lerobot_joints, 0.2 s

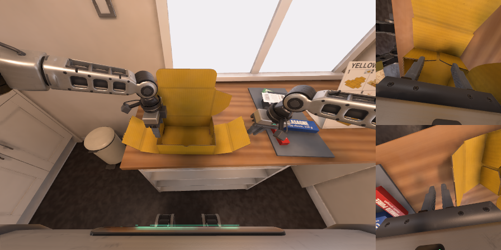R joints 78 67 -99 109 81 -60 45, 418 -274 874, 14 18 -97, 2 98 18, 15. L joints 94 31 -115 100 90 -66 -22, 430 121 886, 1 -1 -100, 100 -1 1, 64. Torso joints 441. Base. Head 0 52. Camera 114 0 1308, 62 0 -79, 0 -100 0
{"right_j1.pos": 77.9, "right_j2.pos": 67.3, "right_j3.pos": -98.6, "right_j4.pos": 109.4, "right_j5.pos": 80.8, "right_j6.pos": -60.1, "right_j7.pos": 45.3, "right_grip.pos": 14, "left_j1.pos": 94.5, "left_j2.pos": 31.3, "left_j3.pos": -115.1, "left_j4.pos": 100.4, "left_j5.pos": 89.6, "left_j6.pos": -66.5, "left_j7.pos": -22.2, "left_grip.pos": 58, "t1.pos": 441.5, "forward.pos": 0.0, "left.pos": 0.0, "turn_left.pos": 0.0, "pan.pos": 0.0, "tilt.pos": 52.0}

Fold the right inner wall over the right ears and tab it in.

{"right_j1.pos": 77.7, "right_j2.pos": 67.0, "right_j3.pos": -98.2, "right_j4.pos": 109.6, "right_j5.pos": 81.0, "right_j6.pos": -59.3, "right_j7.pos": 45.5, "right_grip.pos": 14, "left_j1.pos": 93.9, "left_j2.pos": 31.1, "left_j3.pos": -115.4, "left_j4.pos": 99.7, "left_j5.pos": 89.5, "left_j6.pos": -66.1, "left_j7.pos": -22.5, "left_grip.pos": 58, "t1.pos": 441.0, "forward.pos": 0.0, "left.pos": 0.0, "turn_left.pos": 0.0, "pan.pos": 0.0, "tilt.pos": 51.9}
